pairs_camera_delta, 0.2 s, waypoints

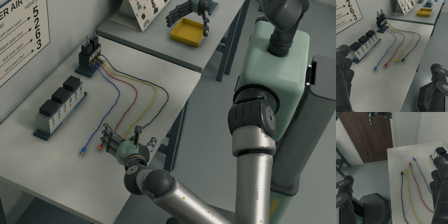R 73 -319 1668, -44 82 -36, -89 -36 26, 126, tips 0 -75 145, 23 74 147, 0 74 147, -23 74 147. L -115 76 1339, -18 -41 90, 95 16 26, 126, tips 0 76 145, 23 -74 147, 0 -74 147, -23 -74 147. Base. Camera 1333, 12 -70 -70

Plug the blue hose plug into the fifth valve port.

R: position x=-1 y=+1 z=-1 rotation rx=+0.1 ry=+0.0 rz=+0.0 | L: position x=-1 y=+1 z=-1 rotation rx=+0.1 ry=+0.0 rz=+0.0 | base forward=+12 left=+57 turn_left=+1.1
